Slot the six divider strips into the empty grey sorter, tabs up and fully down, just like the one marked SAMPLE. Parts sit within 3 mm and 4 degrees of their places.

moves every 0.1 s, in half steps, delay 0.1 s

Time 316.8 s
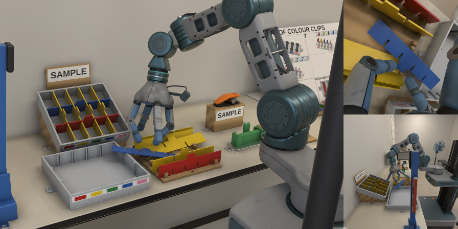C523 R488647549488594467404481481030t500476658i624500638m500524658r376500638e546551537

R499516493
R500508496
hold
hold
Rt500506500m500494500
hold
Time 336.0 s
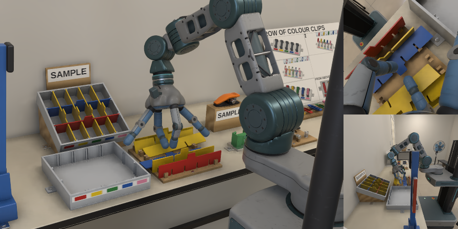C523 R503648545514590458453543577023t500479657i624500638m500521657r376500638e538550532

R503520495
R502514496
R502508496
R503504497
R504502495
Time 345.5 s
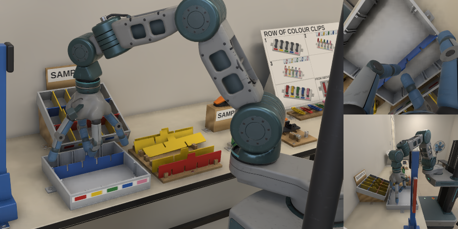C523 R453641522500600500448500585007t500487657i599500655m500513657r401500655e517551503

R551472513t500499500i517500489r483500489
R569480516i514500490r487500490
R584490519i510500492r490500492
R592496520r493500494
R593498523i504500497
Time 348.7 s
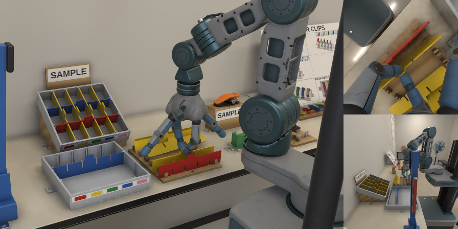C523 R514646536501600500448500585001t500490657i624500639m500510658r376500638e562540502

Rt500508494i496500504m500485490r506500505
Rt500511493i493500506m500482489r507500506
R500498500i493500506m500484490r507500505
R500482500i493500506r507500505
R500462500i493500505r507500505
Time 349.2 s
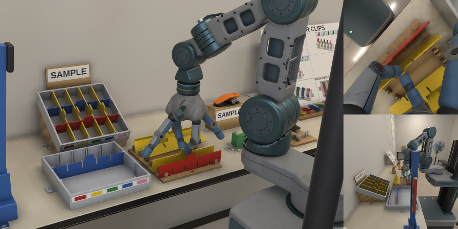C523 R514646536501600500448500585000t500491656i618500643m500508656r382500643e562540502

R500438500i494500505r507500505
R498426499500498500500i495500504r507500505
R485438495500492500500i494500504r507500504
R470462488500482500500i498500501r507500504
R448482478501468498500r508500504
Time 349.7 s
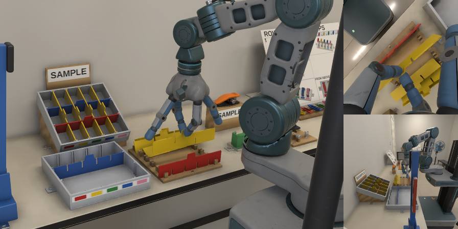C523 R513631535500600500446500584000t500491656i609500650m500508656r392500650e569540497

R432494471501456498500i498500501
R419500465501448498500i496500502r505500503
R411502464501442498500i495500503r504500502
R407500462500440500500
R408500460502440501500i495500502r502500501
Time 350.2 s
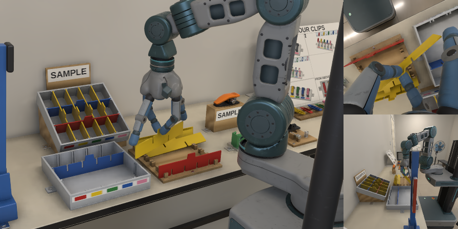C523 R495629528502600501417501556000t500491656i605500652m500508656r401500655e556540501

R408500460502440501500
R408500460502442501500
R407500462502442501500i496500502
R407500462501440503500
R407500462501440503500
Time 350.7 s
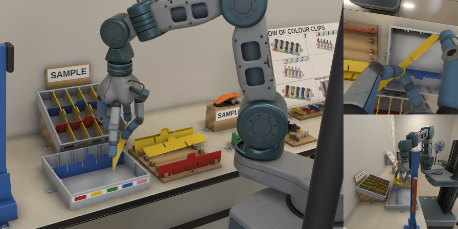C523 R470629518501600503400501504000t500491656i600500655m500508656r403500656e537542501

R412502462503442503500
R421508466503450503500
R434514472502458501500
R453518483502470501500
R468518488501480503500
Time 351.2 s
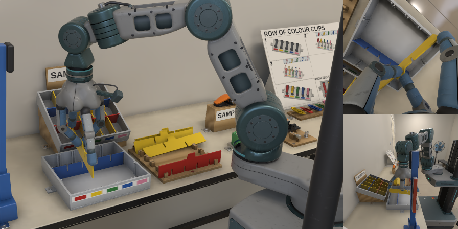C523 R448631508499600504410501456000t500491656i597500656m500508656r403500656e519549498

R485512493
hold
hold
hold
hold
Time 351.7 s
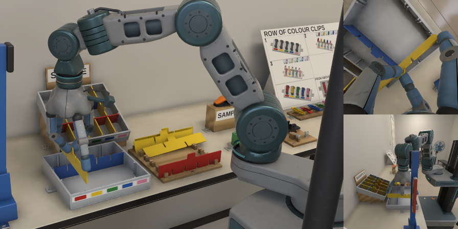C523 R444633507498600504415500448000t500491656i597500656m500508656r403500656e515552497

R500508500499498502500
R500518500
R499522502
R502520501
R503512499
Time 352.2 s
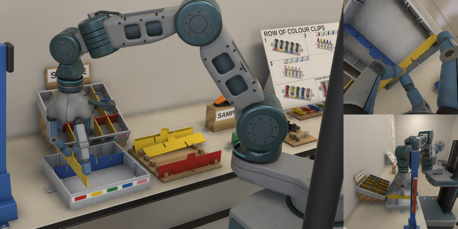C523 R444636507497600504415499447000t500491656i597500656m500508656r403500656e515552497

R503506497
R501506498498500499500
R500508500496500498500
R499512502495500496500
R498510504495500496500
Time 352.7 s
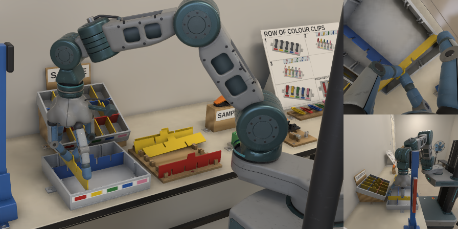C523 R444639506497600503415499447000t500491656i597500656m500508656r403500656e514552498

R498508504495500497500
hold
hold
hold
R500510500
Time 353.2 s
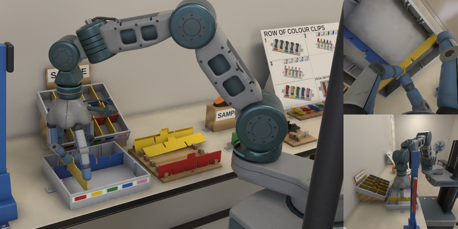C523 R444641507500600500415500448000t500491656i597500656m500508656r403500656e512554499

R500520500
R500524500
R500522500
R500518500
R500514500
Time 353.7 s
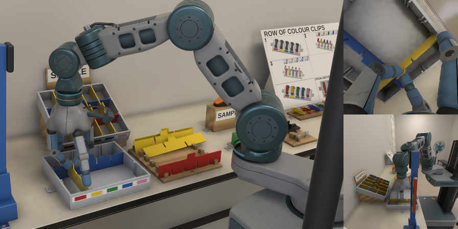C523 R444645507500600500415500448000t500491656i597500656m500508656r403500656e511555500

hold
R500502500
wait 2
Rt500505498m500492496
Rt500501500m500499500
Rt500498500m500502500
Rt500497500m500503500
Rm500502499
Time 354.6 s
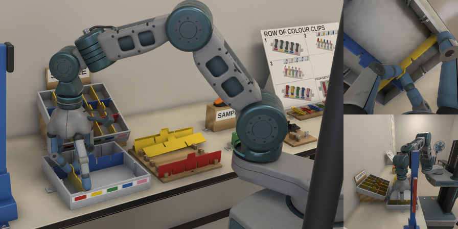C523 R444647507499600500415499448000t500490657i597500656m500509657r403500656e511555500

hold
Rt500501500
hold
R500486500
R500462500
R506448505500496500500t500499500i509500495m500502501r491500495
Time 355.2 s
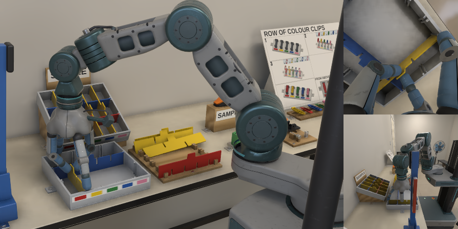C523 R444646507500600500415500448003t500489657i597500656m500511656r403500656e511555500

R517454516500488500500t500498501i517500491r485500492
R531464532500478500500t500497501i521500487m500503501r485500491
R547470546499466497500i516500489r486500490
R561476559499458497500r487500490
R568488567500452500500i506500494r489500492
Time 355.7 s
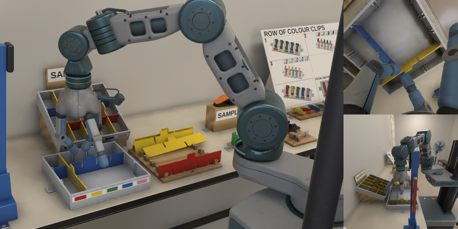C523 R450635513500600500424500435008t500486657i616500645m500514657r387500647e519551503

R571496570500450500500i505500495
R573500571501448498500
R573500571501448498500r499500499
R574500569500448500500
R575500572500448500500
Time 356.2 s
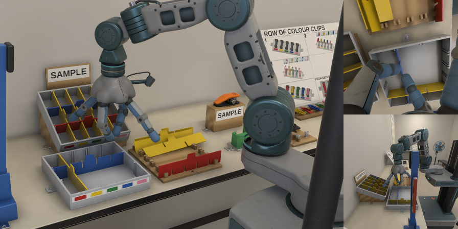C523 R468634531500600500462500408009t500486657i623500638m500514657r376500639e534546512

R573500571500448500500
R573498571501448498500
R574498569501448498500
R573500571501450498500
R573500571500450500500
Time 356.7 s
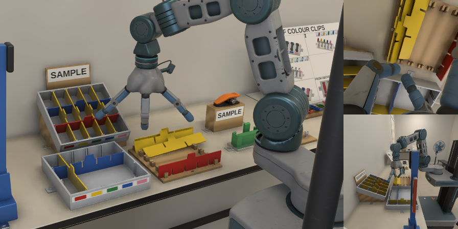C523 R488634550500600500509500400009t500486657i624500638m500514657r376500638e549544520

R567502566500452500500
R560508556500458500500
R546514543501468498500
R531518529501478498500
R517514516500486500500
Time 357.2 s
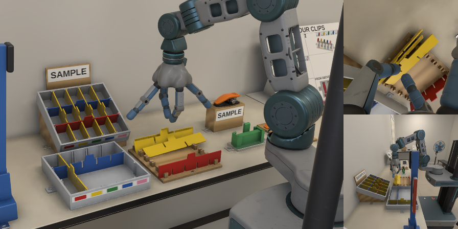C523 R505635566500600500547500412009t500486658i624500638m500514657r376500638e559544526

R507508508
hold
hold
hold
R499514497
